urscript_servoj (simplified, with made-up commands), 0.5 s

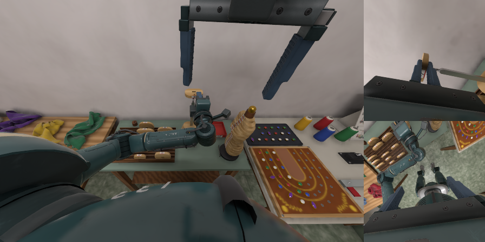R joints 134 13 -85 97 -45 98 -91, 288 15 1340, 0 0 -100, 0 -100 0, 110. L joints 43 18 -68 106 -44 -93 -14, 553 97 1123, 94 33 1, 1 0 -100, 13. Torso joints 503. Base. Head 18 46. Camera 106 25 1432, 66 22 -72, 32 -95 0
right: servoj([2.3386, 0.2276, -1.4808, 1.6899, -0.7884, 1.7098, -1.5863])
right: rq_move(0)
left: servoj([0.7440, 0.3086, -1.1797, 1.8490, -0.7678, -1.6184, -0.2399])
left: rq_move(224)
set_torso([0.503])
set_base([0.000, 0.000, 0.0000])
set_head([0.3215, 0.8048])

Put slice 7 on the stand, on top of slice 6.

right: servoj([2.3392, 0.2275, -1.4804, 1.6882, -0.7879, 1.7111, -1.5870])
left: servoj([0.6830, 0.3071, -1.2273, 1.7456, -0.8336, -1.5702, -0.1160])
left: rq_move(235)
